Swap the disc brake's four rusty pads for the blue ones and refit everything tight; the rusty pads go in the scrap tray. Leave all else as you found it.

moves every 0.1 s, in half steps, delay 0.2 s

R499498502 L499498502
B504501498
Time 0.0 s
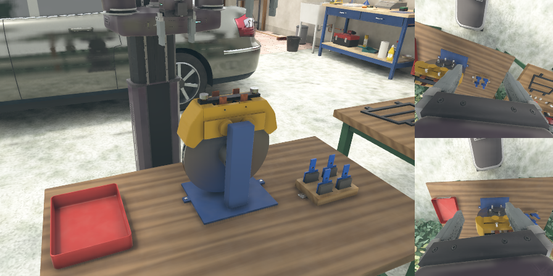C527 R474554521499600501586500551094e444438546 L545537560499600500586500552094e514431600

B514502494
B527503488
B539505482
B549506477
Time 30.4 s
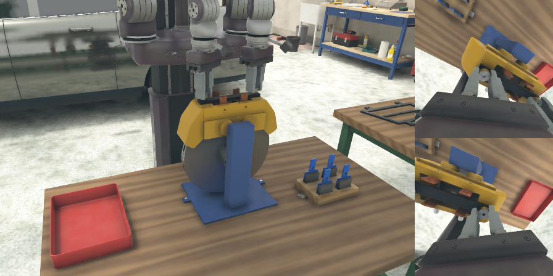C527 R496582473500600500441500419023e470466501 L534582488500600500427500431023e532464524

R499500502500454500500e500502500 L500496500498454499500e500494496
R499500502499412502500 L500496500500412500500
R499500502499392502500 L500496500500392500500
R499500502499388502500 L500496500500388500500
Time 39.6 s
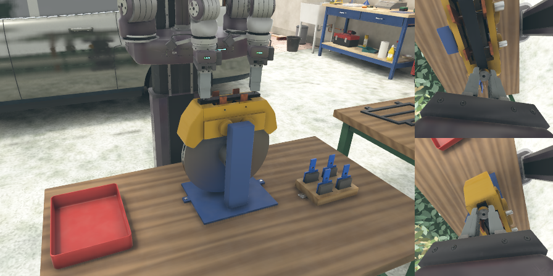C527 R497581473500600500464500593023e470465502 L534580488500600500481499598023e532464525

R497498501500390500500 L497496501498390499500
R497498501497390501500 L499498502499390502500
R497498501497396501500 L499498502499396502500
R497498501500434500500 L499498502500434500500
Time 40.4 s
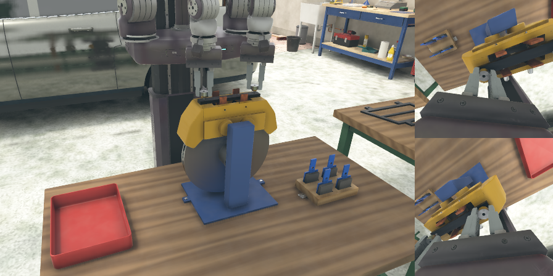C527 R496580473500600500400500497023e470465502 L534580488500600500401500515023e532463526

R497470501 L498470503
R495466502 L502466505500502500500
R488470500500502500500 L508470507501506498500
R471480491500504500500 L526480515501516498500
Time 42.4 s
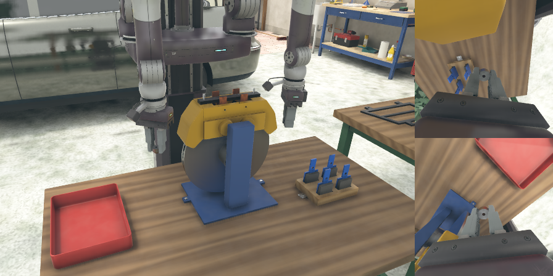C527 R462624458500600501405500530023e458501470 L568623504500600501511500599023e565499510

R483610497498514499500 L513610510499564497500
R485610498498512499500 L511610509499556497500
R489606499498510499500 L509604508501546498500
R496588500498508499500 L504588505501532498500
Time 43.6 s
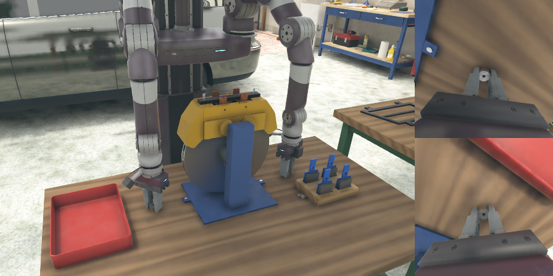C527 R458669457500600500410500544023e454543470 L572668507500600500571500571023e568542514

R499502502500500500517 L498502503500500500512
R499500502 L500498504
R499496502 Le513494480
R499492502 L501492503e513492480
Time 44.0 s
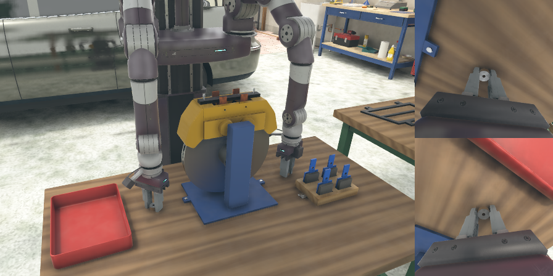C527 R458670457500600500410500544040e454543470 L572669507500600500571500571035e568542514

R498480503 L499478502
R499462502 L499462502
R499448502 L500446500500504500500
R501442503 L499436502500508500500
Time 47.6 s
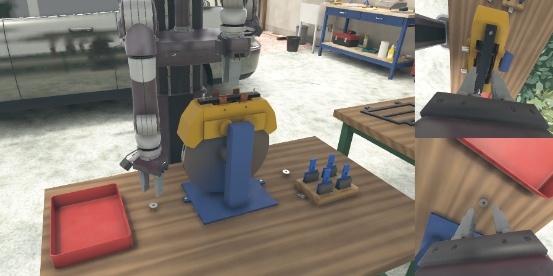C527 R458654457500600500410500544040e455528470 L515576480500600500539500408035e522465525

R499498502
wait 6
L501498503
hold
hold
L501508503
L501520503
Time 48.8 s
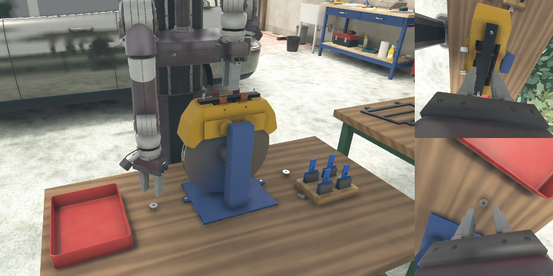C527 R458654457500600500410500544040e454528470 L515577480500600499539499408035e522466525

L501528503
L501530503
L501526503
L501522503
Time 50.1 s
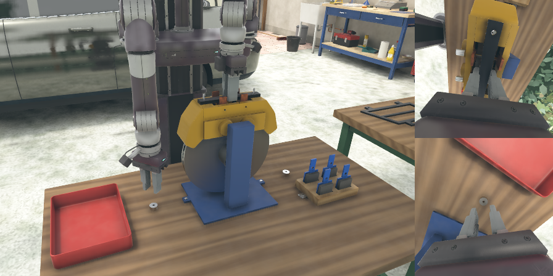C527 R458647457500600500410500544028e454521471 L515585480500600500539500408023e521470520

R505404507500486500500 L501470503
R510392510502482501500 L501464503
R516388513502480501500 L501462503
R519386515502478501500 L503462504
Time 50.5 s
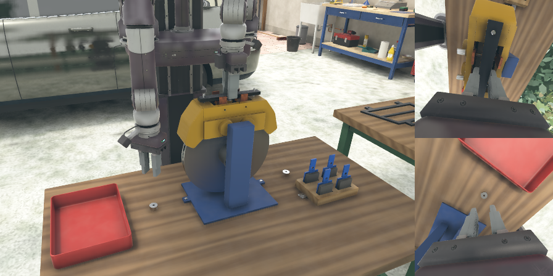C527 R459631457501600499407501537028e454503476 L515582480500600500539500408023e522468522

R521386516502476501500 L508464507
R522386517502476501500 L524474514
R525388521502476501500 L546484524
R535394528503474499500 L569492536
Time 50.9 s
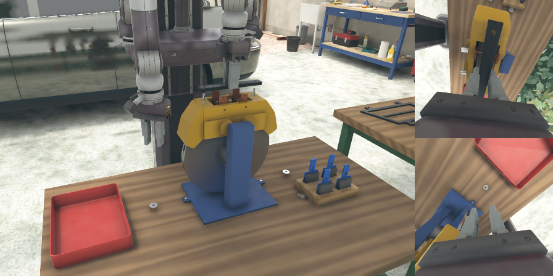C527 R462607460500600499402500522028e455482487 L516574481500600499539499408023e524464527

R547400535504472500500 L588496547
R561412546504472500500 L600498551501500498500
R574426553506472501500 L601500552
R583446560507472499500 L602500550
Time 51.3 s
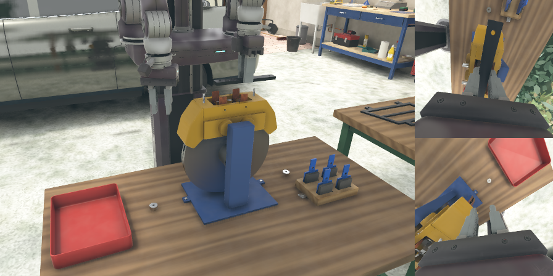C527 R470585465500600500400500503028e456468502 L532573488499600499539500408023e532461533

R589464566507474499500 L601500552
R593480568509476500500 L601502552
R594490569509478500500 L600508551
R595496572510478499500 L598518550
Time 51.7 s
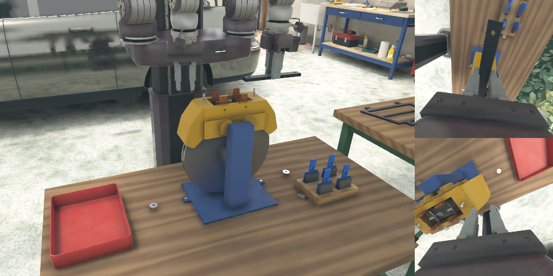C527 R488575478499600503401499484028e462464511 L553573498499600499539500408023e542459538

R594498569508478498500 L594532548
R584500563507480499500 L589546545
R573502554506484501500 L581560543502502497500
R550508537504490500500 L572574536
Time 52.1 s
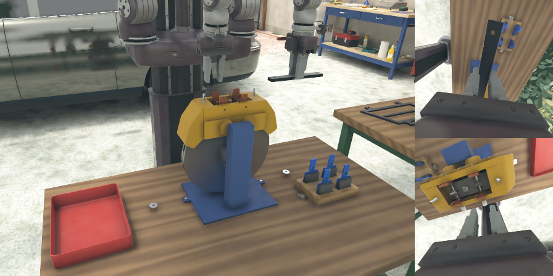C527 R508575492497600508405499468028e472466514 L574579508499600499539500408023e554463538

R527516522504494497500 L560584531
R510522510 L550590526
R501524503 L540596522
R497516501 L537600520
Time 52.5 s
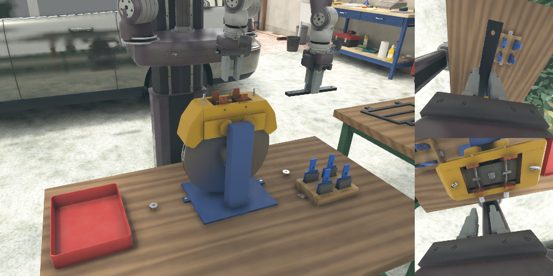C527 R517577498496599510407500462028e478469514 L588595515499600500538500408023e569476534

L535602520
L535602520
L534602521
L534600521
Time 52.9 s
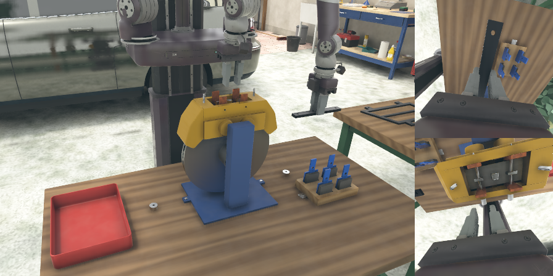C527 R517580498496599511408500462028e479470514 L597617519499600500538501408023e582495531

L535600520
L533602519
L531600518
L528600516
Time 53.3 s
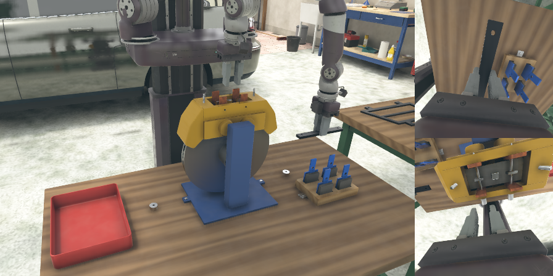C527 R517580498496599511407501462028e479470514 L605642523499600500538500408023e591516532

L521596512
L509580508
L501562503
L497538501
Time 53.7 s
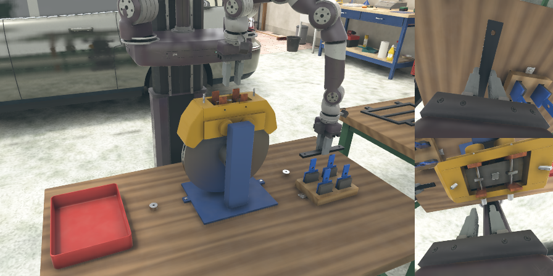C527 R517580498496599511407501462028e479470514 L610660525499600500538501408023e593537535

L496524500
L497518501
L499516502
L499508502
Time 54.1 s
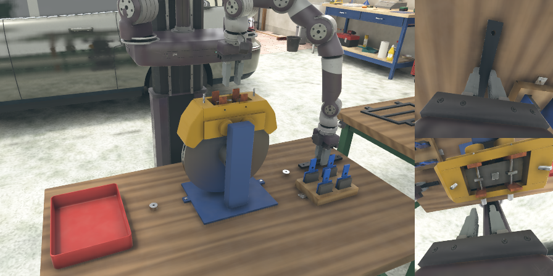C527 R517580498496599511407500462028e479470514 L610668525500600500538500408023e593544535

hold
hold
R497514501 L499502502500502500513
R496530500 L501498503
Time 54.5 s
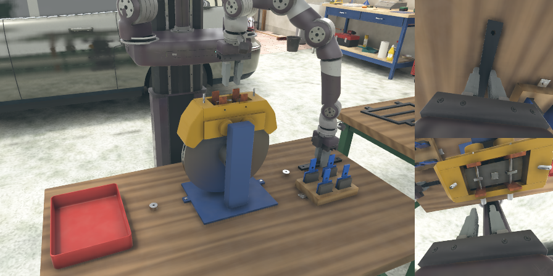C527 R517580498496599511407500462028e479470513 L610669525500600500538500408023e593545535

R496540500
R496540500 L499492502
R496536500 L497478501
R497530501500498500500 L497462501
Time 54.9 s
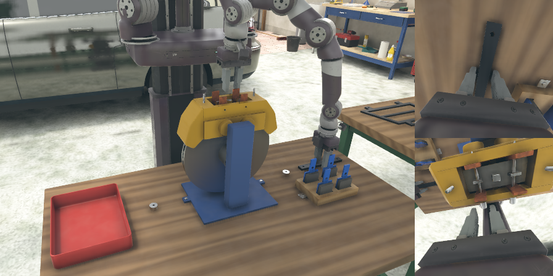C527 R517587498496599511407500462028e482474511 L611670525499600500537500407036e593545536

R496516503 L497448501
L497440501
R497498501 L497446501
L497460501
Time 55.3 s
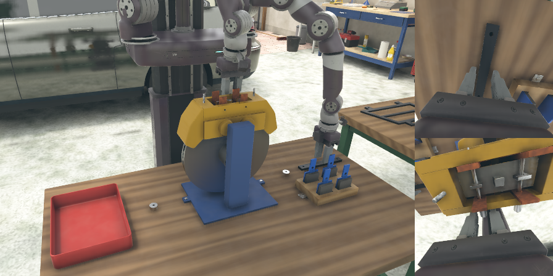C527 R517592498495599511408500461028e484477510 L611661525500600500537500407036e594535535

L499478502
hold
hold
hold
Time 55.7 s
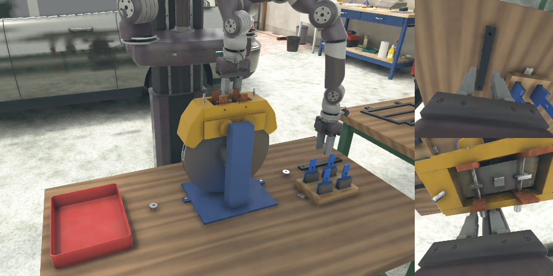C527 R517592498495599511408500461028e484477510 L611654526500600500537500407036e594529535

hold
hold
L496498500
R495498502
hold
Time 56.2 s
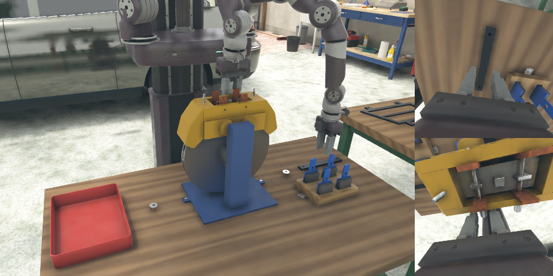C527 R517592498496599511408500461028e484477510 L610654525500600500537500407036e594530535

hold
hold
R497498501500500500472
hold
hold
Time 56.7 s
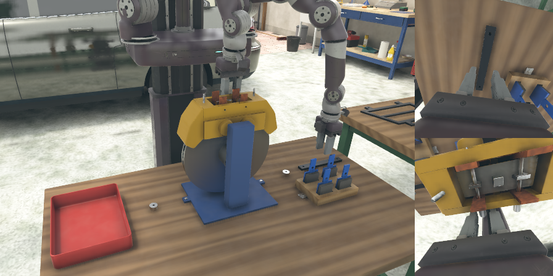C527 R516592498496599511408500461025e484477510 L610654525500600500537500407036e594530535

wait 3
R495500504
R492500509
R488498521
R482498531 L497496501
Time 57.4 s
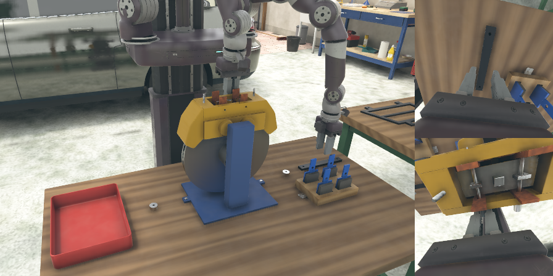C527 R517592498496599511408500461012e484477511 L610654525500600500537500407036e594530535

R478498543
R475498548
R475498548
R476500546
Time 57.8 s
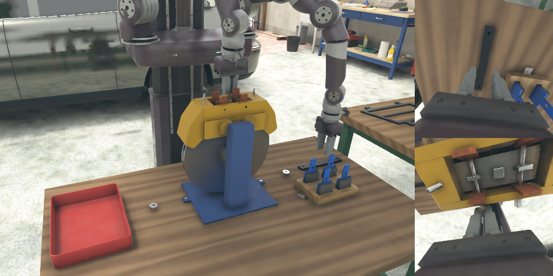C527 R515592503496599510408500461012e482475514 L610654525500600500537500407036e594529535

R477500545
R478500540
R481500533
R488498521
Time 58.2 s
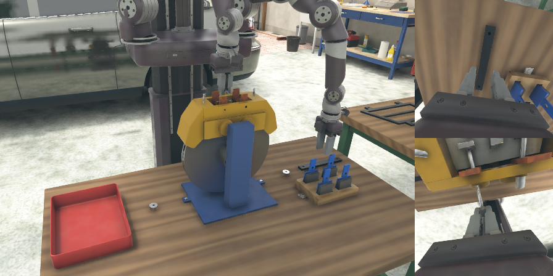C527 R511592511496599510408500461012e481473518 L610654525500600500537500407036e594529535

R493502512498502499500
R497506505491502495500
R497510501487500495500
R497512501485500494500
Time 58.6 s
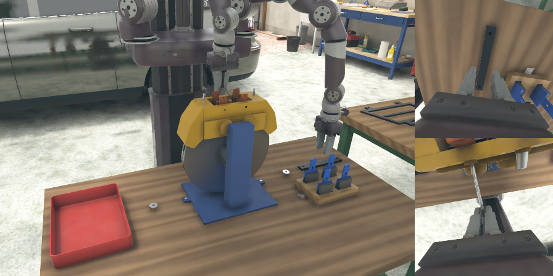C527 R509593515496600509408500462012e481473521 L610654525499600500537500407036e594530535

R497508501490500494500
R497502501
R498500499498500499500
hold
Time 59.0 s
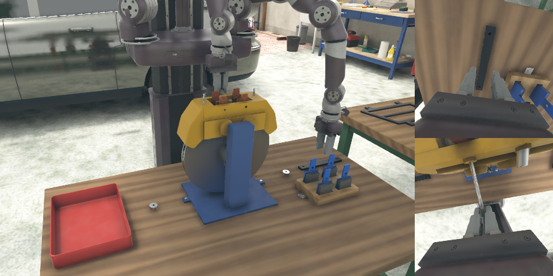C527 R509595515500600501408500462012e481473522 L610654525500600500537500407036e594529535

hold
R498498499500500500516
R497498501
hold
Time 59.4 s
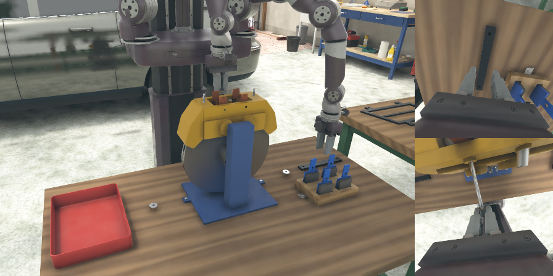C527 R509595515500600500408500462012e481473522 L610654525500600500537500407036e594529535

hold
hold
hold
R497496501
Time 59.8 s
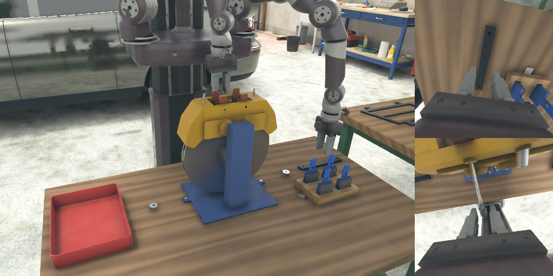C527 R509595515500600500408500462028e481473522 L610654525500600500537500407036e594529535

R497482501
R497466501
R496454503
R495450502
R496446500502500501500
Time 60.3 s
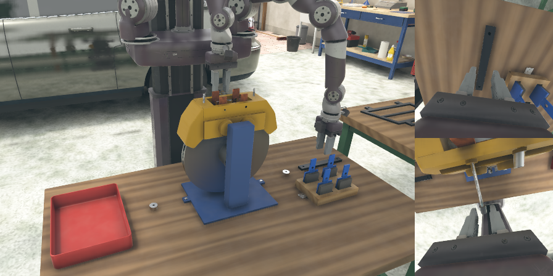C527 R509590515500600500408500462028e477469524 L610654525500600500537500407036e594529535

R495448497503500502500
R491458483505500503500
R485470466505500503500
R478480442508500502500
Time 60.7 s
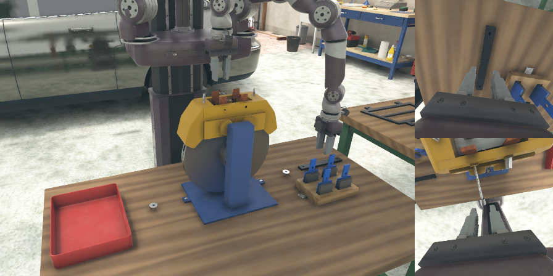C527 R509579514499600502408500461028e470464524 L610654525500600500537500407036e594530535

R470488423507500504500
R467496420507500504500
R472500427505500503500
R478508449503500504500
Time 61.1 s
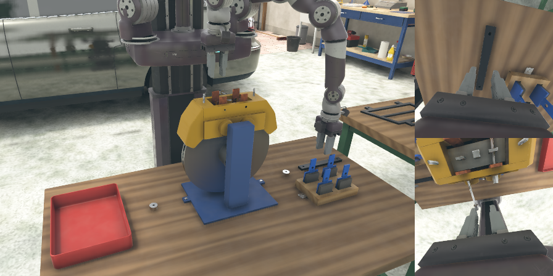C527 R504575501497600508408501461028e468463517 L610654525500600500537500407036e594529535

R486514472501500503500
R493520487
R495522497
R497514501
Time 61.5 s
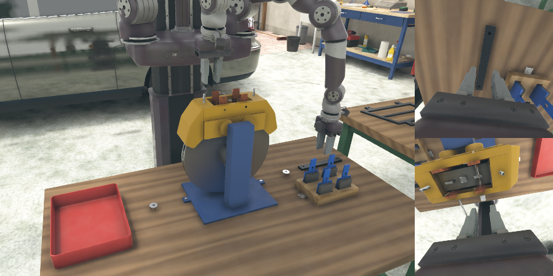C527 R501578492496599511408501462028e469466511 L610654525500600500537500407036e594529535

hold
hold
hold
hold
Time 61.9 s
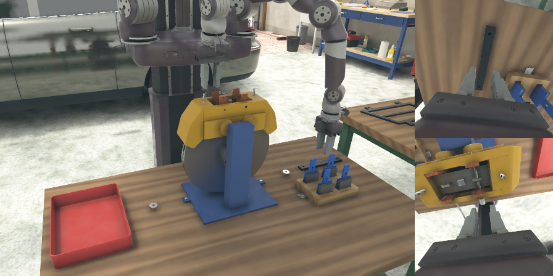C527 R501580492496599511408500462028e470467511 L610654525500600500537500407036e594529535

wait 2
R498514499
R500530500
R500540500
R497542501
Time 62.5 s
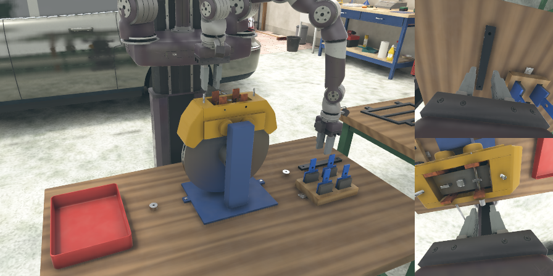C527 R501583492496599511408500462028e472468509 L610654525500600500537500407036e594529535

R497538501
R497528501
R497516501
hold
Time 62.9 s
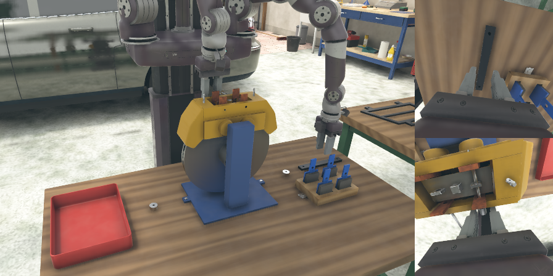C527 R501592491495599511408500462028e476473506 L610654525500600500537500407036e594529535

hold
hold
R497498501500500500472
hold
hold
